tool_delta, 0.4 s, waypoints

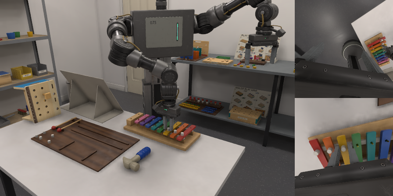R 91 568 1053, 0 100 -1, -81 0 59, 24. L 498 243 1049, 0 100 0, -99 0 -14, 110. Base. Camera 643, -1 36 93, 100 3 0

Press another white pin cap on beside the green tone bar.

R521529473 L500500500 B500500500
